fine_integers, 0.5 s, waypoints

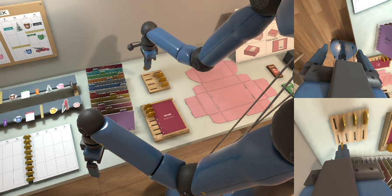R 438 -516 101, 0 0 -100, -50 87 0, 4. L 505 92 213, 0 0 -100, 0 -100 0, 94. Base. Camera 304 477 1035, 8 -64 -77, -99 -17 3
43828,-51631,10104,-8061,30330,-41,377,50520,9217,21324,-31409,0,11,9400,0,0,0

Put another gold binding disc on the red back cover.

39674,-36483,12942,-8075,30346,13,0,50510,9254,21333,-31415,0,2,9400,21,-3,2
